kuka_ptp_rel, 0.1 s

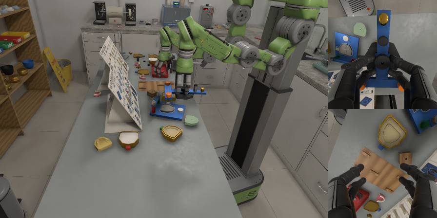R joints 16 -5 56 67 104 165 67, 490 -321 142, 0 -1 -100, 94 35 -1, 82, tips 19 -49 147, 18 49 147, -18 49 147, -18 -49 147. L joints -2 26 68 24 106 163 -2, 609 183 282, 0 0 -100, 35 94 0, 25, tips 18 20 145, 18 -21 145, -18 -21 145, -18 20 145. Torso joints 789. Base. Camera 1002 921 710, -33 -77 -54, -93 36 5

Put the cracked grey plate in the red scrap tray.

R: PTP_REL {A1 -3.17, A2 0.28, A3 0.66, A4 -0.98, A5 0.10, A6 -0.08, A7 -0.09}
R: GRIP(82.8)
L: GRIP(10.8)
